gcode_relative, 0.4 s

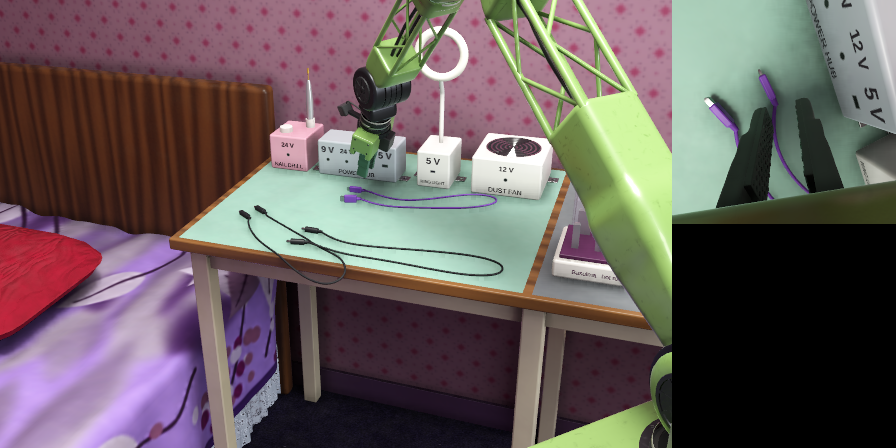R 1027 -13 52, 40 -4 -91, 56 -78 28, 22. Camera -455 729 737, 82 -37 -44, -42 -90 -3

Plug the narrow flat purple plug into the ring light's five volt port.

G91 G1 X4.8 Y4.9 Z-8.5 A4.6 B1.6 C3.2 S22.0
